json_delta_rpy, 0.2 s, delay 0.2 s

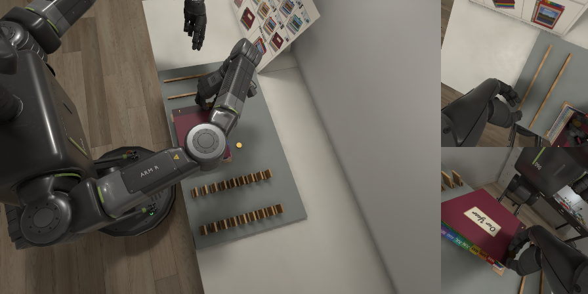R 487 4 882, 0 -1 -100, -100 10 0, 14, tips 15 31 124, 24 60 126, 7 61 125, -10 40 66, -22 39 59. L 519 201 947, -44 -59 -67, -42 -53 74, 15, tips 15 -32 125, 24 -62 126, 6 -62 126, -10 -41 66, -21 -40 59. Base. Camera 292 -346 1592, 22 25 -94, 90 -42 9

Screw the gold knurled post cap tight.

{"right": {"position": {"x": 0.4, "y": 0.0, "z": 0.0}, "rotation": {"roll": -0.1, "pitch": -0.1, "yaw": -23.4}, "grip": 0.00, "thumb": {"thumb_x": 0.8, "thumb_y": 10.1, "thumb_z": -4.2}, "index": {"index_x": -1.0, "index_y": -5.6, "index_z": -2.8}, "middle": {"middle_x": -0.3, "middle_y": -4.9, "middle_z": -2.3}, "ring": {"ring_x": 0.0, "ring_y": -0.1, "ring_z": -3.2}, "little": {"little_x": 0.8, "little_y": 0.9, "little_z": -1.8}}, "left": {"grip": 0.15}}
